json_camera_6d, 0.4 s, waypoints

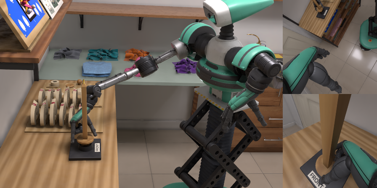R -258 193 1576, 26 97 -2, -87 22 -45, 64, tips 15 -7 124, 14 100 125, 6 43 74, -10 40 66, -21 39 59. L 341 101 1160, 27 92 27, 88 -13 -45, 96, tips 15 12 123, 21 -106 124, 4 -106 125, -13 -107 122, -28 -104 102. Base. Camera 910, 6 -91 -41
{"right": {"position": [-0.258, 0.193, 1.576], "rotation": [0.429, -0.131, -0.894, -0.866, 0.224, -0.448], "gripper": 0.064, "thumb": [0.015, -0.007, 0.124], "index": [0.014, 0.100, 0.125], "middle": [0.006, 0.043, 0.074], "ring": [-0.010, 0.040, 0.066], "little": [-0.021, 0.039, 0.059]}, "left": {"position": [0.341, 0.101, 1.160], "rotation": [0.384, -0.364, 0.849, 0.882, -0.129, -0.454], "gripper": 0.096, "thumb": [0.015, 0.012, 0.123], "index": [0.021, -0.106, 0.124], "middle": [0.004, -0.106, 0.125], "ring": [-0.013, -0.107, 0.122], "little": [-0.028, -0.104, 0.102]}, "base": [0.000, 0.000, 0.000]}

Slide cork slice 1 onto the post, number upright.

{"right": {"position": [-0.280, 0.148, 1.607], "rotation": [0.429, -0.131, -0.894, -0.866, 0.224, -0.448], "gripper": 0.061, "thumb": [0.015, -0.004, 0.124], "index": [0.015, 0.097, 0.125], "middle": [0.006, 0.043, 0.073], "ring": [-0.010, 0.041, 0.066], "little": [-0.021, 0.039, 0.059]}, "left": {"position": [0.341, 0.101, 1.160], "rotation": [0.384, -0.364, 0.849, 0.882, -0.129, -0.454], "gripper": 0.096, "thumb": [0.015, 0.012, 0.123], "index": [0.021, -0.106, 0.124], "middle": [0.004, -0.106, 0.125], "ring": [-0.013, -0.107, 0.122], "little": [-0.028, -0.104, 0.102]}, "base": [0.000, 0.000, 0.000]}
